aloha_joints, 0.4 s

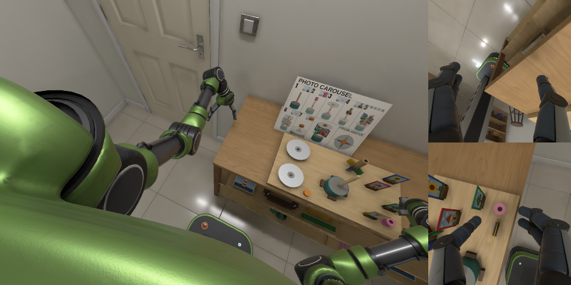R joints 45 6 107 26 -73 107, 474 -580 153, 16 -44 -88, -94 -34 0, 64, tips 0 -41 145, 12 40 147, -12 40 147. L joints 9 35 58 34 -92 121, 637 251 98, -30 -2 -95, 53 -84 -15, 126, tips 0 75 145, 12 -74 147, -12 -74 147. Torso joints 662. Base. Camera 93 28 870, 44 22 -87, 44 -90 0
[0.158, 0.616, 1.017, 0.597, -1.600, 2.114, 1.00, 0.000, 0.075, 0.145, 0.012, -0.074, 0.147, -0.012, -0.074, 0.147, 0.777, 0.102, 1.866, 0.462, -1.274, 1.863, 0.50, 0.000, -0.041, 0.145, 0.012, 0.040, 0.147, -0.012, 0.040, 0.147, 0.662, 0.000, 0.000, 0.000]

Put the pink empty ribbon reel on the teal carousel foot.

[0.158, 0.616, 1.016, 0.597, -1.599, 2.114, 1.00, 0.000, 0.075, 0.145, 0.012, -0.074, 0.147, -0.012, -0.074, 0.147, 0.776, 0.072, 1.723, 0.493, -1.120, 1.778, 0.51, 0.000, -0.041, 0.145, 0.012, 0.040, 0.147, -0.012, 0.040, 0.147, 0.662, 0.000, 0.000, 0.001]
